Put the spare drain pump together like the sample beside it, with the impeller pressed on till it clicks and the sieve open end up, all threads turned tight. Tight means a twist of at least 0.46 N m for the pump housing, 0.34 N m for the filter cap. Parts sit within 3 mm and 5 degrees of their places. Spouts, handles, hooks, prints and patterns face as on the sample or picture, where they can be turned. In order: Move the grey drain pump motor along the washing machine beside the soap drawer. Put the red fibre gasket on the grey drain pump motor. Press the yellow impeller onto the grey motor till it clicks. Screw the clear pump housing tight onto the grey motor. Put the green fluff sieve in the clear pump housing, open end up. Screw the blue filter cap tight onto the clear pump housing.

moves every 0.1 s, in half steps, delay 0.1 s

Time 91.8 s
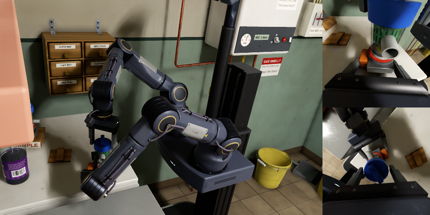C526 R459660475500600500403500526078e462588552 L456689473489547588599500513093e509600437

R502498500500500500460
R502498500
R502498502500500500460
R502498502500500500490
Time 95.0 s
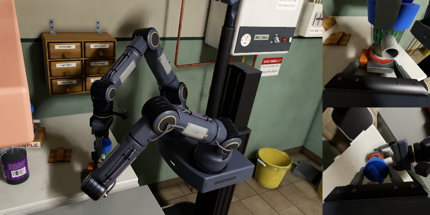C526 R458661475500600500476500403065e490569539 L456689473489547588599500513093e509600437

R502500502500612500500
R502498502500612500500
R502500502500608500500
R502498502500610500500
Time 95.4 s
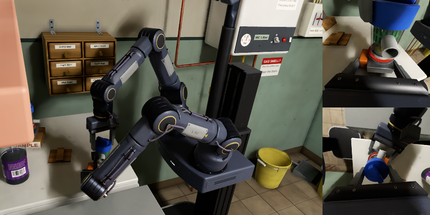C526 R458661475500600500409500458066e498567534 L456689473489547588599500513093e509600437

R502500502500600500500
R502498502500588500500
R502498502500572500500
R502498502500552500500
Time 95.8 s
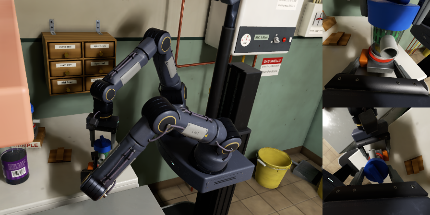C526 R459661475500600500401500515065e502567531 L456689473489547588599500512093e509600437

R502498502500534500500
R502498502500522500500
R502498502500514500500
hold
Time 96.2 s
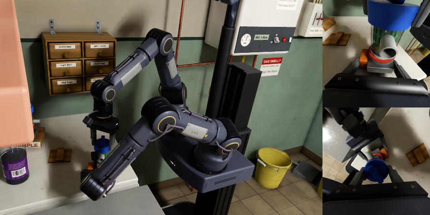C526 R459661475500600500406500535065e504567529 L456689473490547588599500511093e509600437

hold
R500498502500506500500
R500498502500508500500
R500498502500510500500
R500498502500510500500
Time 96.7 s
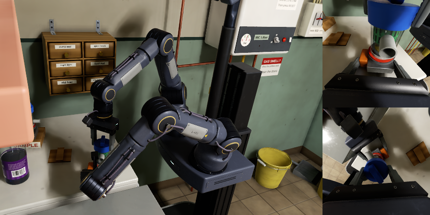C526 R459661475500600500407500537065e504567529 L456689473490547588599500511093e509601437

R500498502500510500500
hold
hold
hold
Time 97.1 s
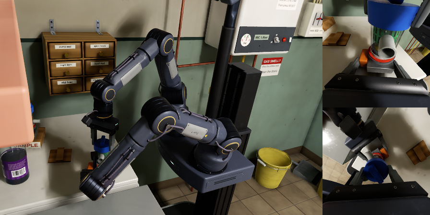C526 R459661475500600500408500539065e505567529 L456689473491547588599500511093e509601438

R500498502500508500500
R500498502500510500500e508504489
Re512504486
hold
hold
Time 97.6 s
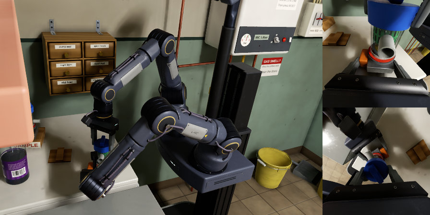C526 R459661475500600500409500541065e506568527 L456689473491547588599500510093e509601438

R500498502500508500521 L502500502496496499517
hold
hold
hold
L500498502498496502500
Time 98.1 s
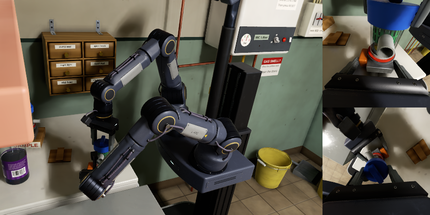C526 R458661475500600500410500543071e506568527 L456689473491548587599499511110e509600438

hold
L500496500
R502494502 L501494494
R503484505 L502490486
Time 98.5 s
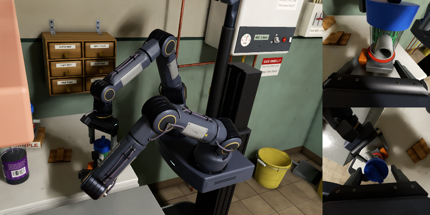C526 R458661475500600500410500544086e506568527 L456689473489548587599500512110e509600438

R507470509 L504482474
R512456514 L506470462
R522442526 L507454453
R531436537 L508438447
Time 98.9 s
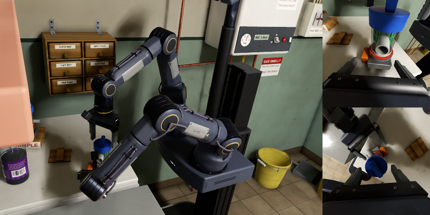C526 R459655476500600500410500544086e508566530 L457685468489548587599500512110e511598436

R534436545 L508428449
R532446543 L508430459
R525460534 L504446470
R517474523 L503466482
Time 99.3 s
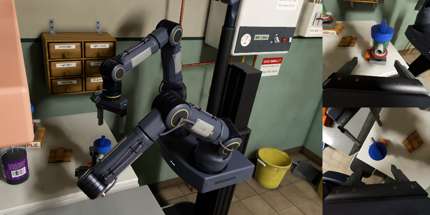C526 R466643484500600500410500544086e514559542 L458672457489548587599500512110e517592434

L501482492
R503496505
hold
hold
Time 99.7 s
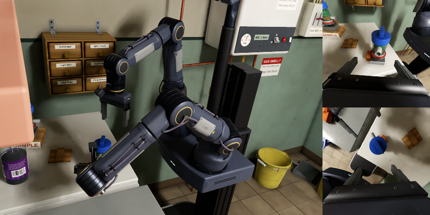C526 R468640487500600500410500544086e515558545 L458667454489548587599500512110e519591434

hold
hold
hold
hold
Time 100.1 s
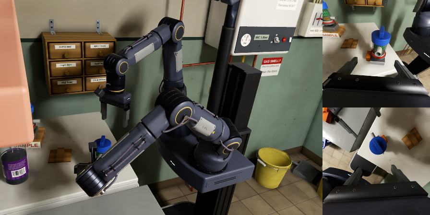C526 R468640487500600500410500544086e515558545 L458667454489548587599500512110e519591434

hold
hold
hold
hold
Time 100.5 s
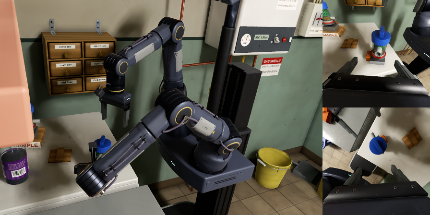C526 R468640487500600500410500544086e515558545 L458667454489548587599500512110e519591434

done
